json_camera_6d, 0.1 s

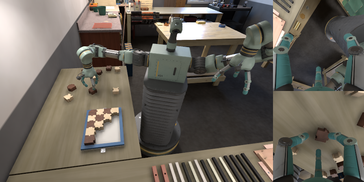R -317 -41 1009, -2 77 64, -50 -56 66, 62, tips 0 -39 147, 34 19 146, -34 19 147. L 479 -47 714, -2 76 65, -98 -15 14, 142, tips 0 82 147, 71 -41 147, -71 -41 147. Base. Camera 703, 3 -76 -64
{"right": {"position": [-0.317, -0.041, 1.009], "rotation": [-0.866, 0.305, -0.396, -0.499, -0.564, 0.658], "gripper": 0.062, "thumb": [0.000, -0.039, 0.147], "index": [0.034, 0.019, 0.146], "middle": [-0.034, 0.019, 0.147]}, "left": {"position": [0.479, -0.047, 0.714], "rotation": [-0.206, 0.628, -0.750, -0.978, -0.151, 0.142], "gripper": 0.142, "thumb": [0.000, 0.082, 0.147], "index": [0.071, -0.041, 0.147], "middle": [-0.071, -0.041, 0.147]}, "base": [0.000, 0.000, 0.000]}

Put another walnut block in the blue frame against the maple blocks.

{"right": {"position": [-0.354, -0.089, 1.067], "rotation": [-0.953, 0.176, -0.248, -0.303, -0.620, 0.723], "gripper": 0.062, "thumb": [0.000, -0.039, 0.147], "index": [0.033, 0.019, 0.147], "middle": [-0.034, 0.020, 0.147]}, "left": {"position": [0.479, -0.047, 0.714], "rotation": [-0.206, 0.629, -0.750, -0.978, -0.152, 0.141], "gripper": 0.142, "thumb": [0.000, 0.082, 0.147], "index": [0.071, -0.041, 0.147], "middle": [-0.071, -0.041, 0.147]}, "base": [0.000, 0.000, 0.000]}
